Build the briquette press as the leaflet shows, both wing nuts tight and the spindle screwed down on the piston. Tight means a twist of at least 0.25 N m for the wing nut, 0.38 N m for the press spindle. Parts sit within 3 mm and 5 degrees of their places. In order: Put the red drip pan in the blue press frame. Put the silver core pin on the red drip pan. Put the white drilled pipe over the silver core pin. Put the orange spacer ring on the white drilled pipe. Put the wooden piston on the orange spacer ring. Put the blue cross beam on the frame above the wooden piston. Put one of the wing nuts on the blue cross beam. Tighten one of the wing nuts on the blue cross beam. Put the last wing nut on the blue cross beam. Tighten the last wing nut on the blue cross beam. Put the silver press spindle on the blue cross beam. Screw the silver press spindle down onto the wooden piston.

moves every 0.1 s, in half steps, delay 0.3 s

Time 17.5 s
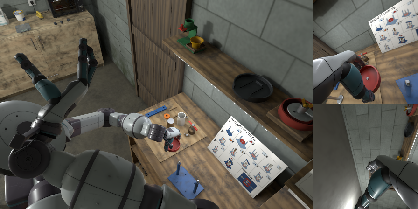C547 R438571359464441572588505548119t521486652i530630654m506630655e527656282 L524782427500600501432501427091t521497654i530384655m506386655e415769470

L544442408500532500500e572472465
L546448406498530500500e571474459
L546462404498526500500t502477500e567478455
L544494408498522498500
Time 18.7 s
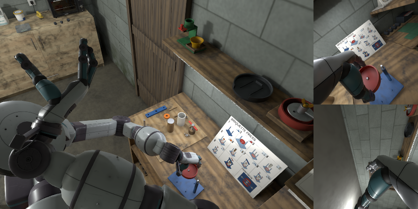C547 R438571359464441572588506548119t521486652i530630654m506630655e527656282 L544784385500600500408500460091t522497654i530384655m506387655e441767450

L500604502e467536490
L498586502e473530491
L498558504e481520494
L498532504
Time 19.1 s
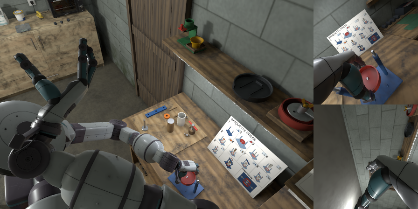C547 R438571359464441572588506548119t521486652i530630654m506630655e527656282 L544805385500600500408500460091t522497654i530384655m506387655e434775449

L498514502
hold
hold
hold
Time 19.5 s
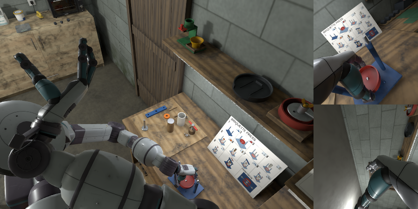C547 R438571359464441572588506548119t521486652i530630654m506630655e527656282 L544818386500600500408500460091t522497654i530384655m506387655e430780448

L500502500
L500506498500500502500
L498510498
L498512498
L498512500502500502500
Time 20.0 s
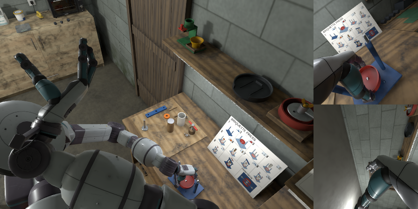C547 R438571359464441572588506548119t521486652i530630654m506630655e527656282 L544819386501600500408500460091t522497654i530384655m506387655e429780448

L500512498
L500510498
L500512500
L500510500
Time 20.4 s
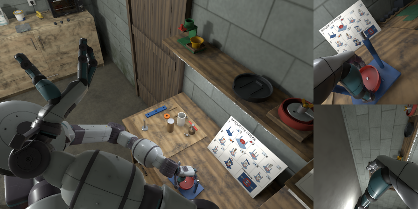C547 R438571359464441572588506548119t521486652i530630654m506630655e527656282 L543821385499600500408499460091t522497654i530384655m506387655e429781447

L500510500
L500506500
hold
hold
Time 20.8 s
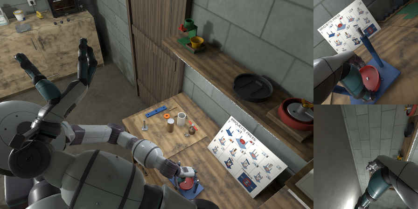C547 R438571359464441572588506548119t521486652i530630654m506630655e527656282 L544824385499600500408499460091t522497654i530384655m506387655e429781446

hold
Lt500487501i500509501m500504500
Lt500499500i500501500m500501500
L500500500t500501500i500499500m500499500
hold
L500498500i500499500m500499500
Lt500501500i500499500m500499500
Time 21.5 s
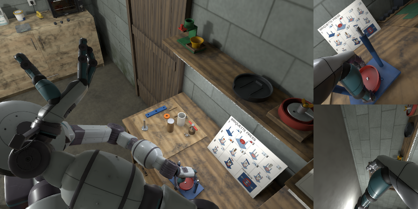C547 R438571359464441572588506548119t521486652i530630654m506630655e527656282 L543824385499600500408499460094t522499654i530383655m505386655e429782446

L500494500t500504500i500496500m500495500
L500490500t500510500i500492500m500490500
L500476500i500494500
L500464500e511486507
L502456500e513482509
L500460500e513484507
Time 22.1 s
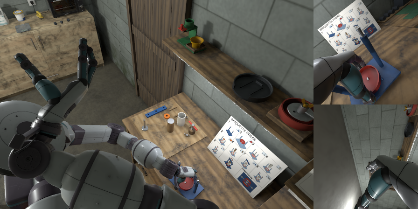C547 R438571359464441572588506548119t521486652i530630654m506630655e527656282 L543823385499600500408499460106t522504654i530377655m505380655e429781446

L500474500
hold
hold
hold
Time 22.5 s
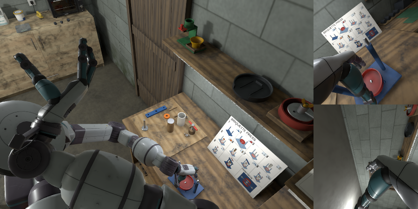C547 R438571359464441572588505548119t521486652i530630654m506630655e527656282 L544816385499600500408499460114t522509653i530375655m505375655e431779448

Lm500501500
Lt500501499i498499499m500518498
Lt500503499i495497499m501552481
Lt500504499i493496498m502564453
Lt500504499i494497498m503544446
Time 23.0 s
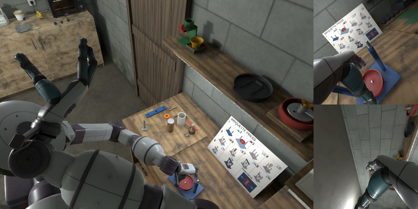C547 R438571359464441572588506548119t521486652i530630654m506630655e527656282 L544814385499600500408499460114t522509653i530375655m505375655e431778448

Li497499499m502517461
hold
hold
hold
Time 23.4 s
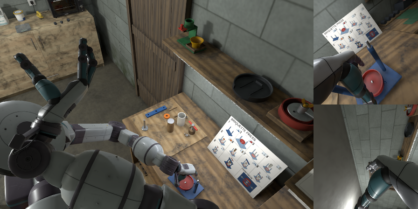C547 R438571359464441572588506548119t521486652i530630654m506630655e527656282 L544814385499600500408499460086t522513652i523371653m507442610e431778448

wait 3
L500482500t500492501i499510502
L500460500t500488501i499514502
L500428500t500487501i500515501
L498412500t499489500i500512500e527468509
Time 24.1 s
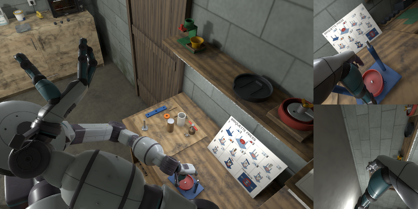C547 R438571359464441572588506548119t521486652i530630654m506630655e527656282 L544814385499600500408499460085t522514652i522371652m509446593e431778448

L498394502t500490500i500510500e533458512
L495392508t500489500i500510500e533456514
L483402528504502502500t500489500i500510500e517456526
L466420553510504505500t500489500i500511500
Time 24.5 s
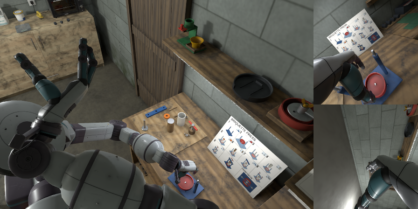C547 R438571359464441572588505548119t521486652i530630654m506630655e527656282 L543802385499600500408499460061t522499653i522389654m509446593e434775449

L452444577515508508500t500489500i500511500
L443468586517510508500t500490500i500505500
L438488592519510508500t500492500i501504500e446470571
L438496592521510508500t500498500i501505500m500500499e440468572
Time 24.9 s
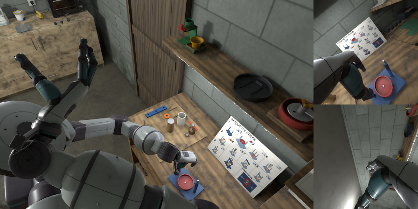C547 R438571359464441572588505548119t521486652i530630654m506630655e527656282 L540782391498600503408500461041t521486653i521402654m509446593e438766455

L438504592521510508500t500502500i500501500e432470569
L438510592521512508500t500499500i499500500e427474565
L438514592521512506500t500495499i500505499e421474562
L438516592521510506500t501485498i502514498m500500497e417474558
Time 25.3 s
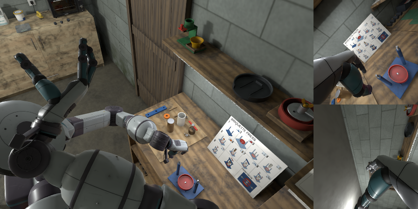C547 R438571359464441572588506548119t521486652i530630654m506630655e527656282 L528778409494599516405500468028t521476653i522409654m509446593e427760468

L438516592521510506500t500499500i500499500m500500501e414472553
L438518590521510506500i499494501e410470551
L436520590522512504500m500500502e406468548
L438518590522512504500e403468544
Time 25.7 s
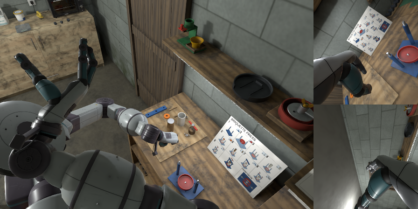C547 R438571359464441572588506548119t521486652i530630654m506630655e527656282 L515780428492595531403500475019t522471652i523416654m509446591e411755481

L438518590522512504500e399466538
L438516590520510502500e398462533
L436520592520510502500e394460529
L436522590522510502500e395458525
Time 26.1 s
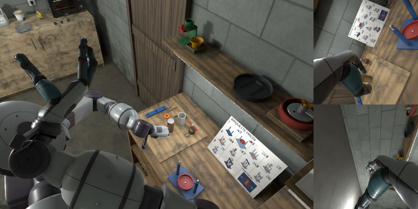C547 R438571359464441572588506548119t521486652i530630654m506630655e527656282 L504783444493589544402500482025t521474653i522410655m509446593e392749491

L438516592522512502500
L438518590518510502500
L439524586514508501500
L448524577510504499500
